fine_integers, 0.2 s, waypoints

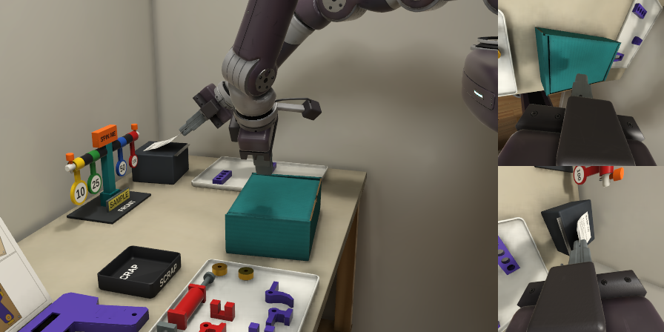R 735 -381 948, 77 0 -64, 64 1 77, 0. L 473 -40 977, 0 -54 -84, 0 -84 54, 0. Base. Camera 303 854 1276, 21 -93 -31, -98 -22 0
73513,-38055,94756,16906,17004,7943,30,47346,-4030,97693,25692,62,7,0,0,0,0

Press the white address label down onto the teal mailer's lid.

73239,-37291,98203,16957,17006,8005,0,47311,-4009,97714,25685,59,23,281,0,0,0
